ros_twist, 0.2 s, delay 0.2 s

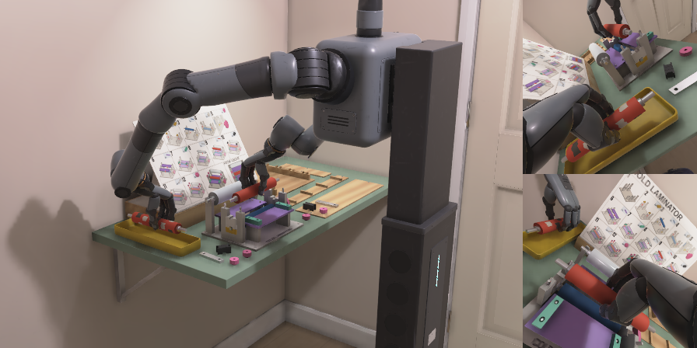R 416 -14 129, 0 0 -100, 100 -1 0, 25, tips 17 25 123, 25 67 124, 6 67 124, -14 67 121. L 572 223 63, -1 -1 -100, 2 100 -1, 26, tips 17 -26 124, 25 -68 124, 6 -68 124, -14 -68 121. Base. Camera -739 1519 799, 56 -77 -31, -81 -59 0

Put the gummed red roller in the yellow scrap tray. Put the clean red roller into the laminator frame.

right_twist: {linear: {x: 0.002, y: 0.000, z: -0.056}, angular: {x: 0.00, y: 0.00, z: 0.00}}
right_gripper: {position: 0.010}
right_thumb: {thumb_x: 0.000, thumb_y: 0.000, thumb_z: 0.000}
right_index: {index_x: 0.000, index_y: 0.000, index_z: 0.000}
right_middle: {middle_x: 0.000, middle_y: 0.000, middle_z: 0.000}
right_ring: {ring_x: 0.000, ring_y: 0.000, ring_z: 0.000}
left_twist: {linear: {x: -0.002, y: 0.001, z: -0.008}, angular: {x: 0.01, y: -0.01, z: -0.02}}
left_gripper: {position: 0.011}
left_thumb: {thumb_x: 0.000, thumb_y: 0.000, thumb_z: 0.000}
left_index: {index_x: 0.000, index_y: 0.000, index_z: 0.000}
left_middle: {middle_x: 0.000, middle_y: 0.000, middle_z: 0.000}
left_ring: {ring_x: 0.000, ring_y: 0.000, ring_z: 0.000}
cmd_vel: {linear: {x: 0.000, y: 0.000}, angular: {z: 0.00}}
